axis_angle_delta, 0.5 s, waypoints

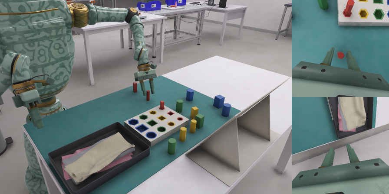R 496 -158 906, 34 0 -94, 94 0 34, 39. L 434 420 803, 44 -12 -89, -26 -97 0, 39. Base. Camera 1206 -291 1367, -65 58 -49, 66 75 1

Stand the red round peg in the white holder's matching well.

right position: 0.0 0.0 0.0
left position: 0.0 0.0 -0.3; gripper: 0.0
